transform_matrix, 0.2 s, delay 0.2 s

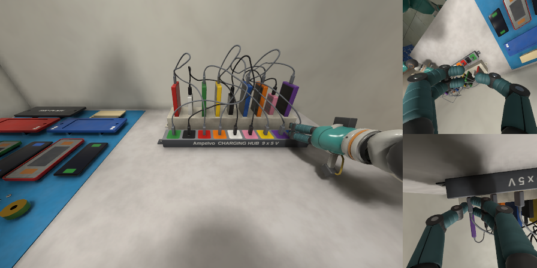R 538 -285 50, 93 2 -36, 1 100 7, 2, tips 0 -9 145, 12 9 146, -12 10 146. L 468 204 367, 1 -27 -96, 64 74 -20, 16, tips 0 17 129, 12 -16 130, -12 -16 130. Base. Head 0 33. Camera 198 0 257, 84 0 -54, 0 -100 0
right matrix: -0.361 0.006 0.932 0.538 0.063 0.998 0.018 -0.285 -0.930 0.065 -0.361 0.050; gripper: 0.002; thumb: 0.000 -0.009 0.145; index: 0.012 0.009 0.146; middle: -0.012 0.010 0.146
left matrix: -0.769 0.639 0.011 0.468 0.613 0.743 -0.269 0.204 -0.180 -0.200 -0.963 0.367; gripper: 0.016; thumb: 0.000 0.017 0.129; index: 0.012 -0.016 0.130; middle: -0.012 -0.016 0.130
base: 0.000 0.000 0.000
head: -0.001 0.576

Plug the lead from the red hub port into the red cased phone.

right matrix: -0.365 0.006 0.931 0.537 0.064 0.998 0.019 -0.282 -0.929 0.066 -0.364 0.054; gripper: 0.000; thumb: 0.000 0.025 0.120; index: 0.012 -0.018 0.131; middle: -0.012 -0.018 0.131
left matrix: -0.769 0.639 0.010 0.468 0.613 0.743 -0.269 0.204 -0.179 -0.201 -0.963 0.366; gripper: 0.017; thumb: 0.000 0.017 0.130
head: -0.002 0.575
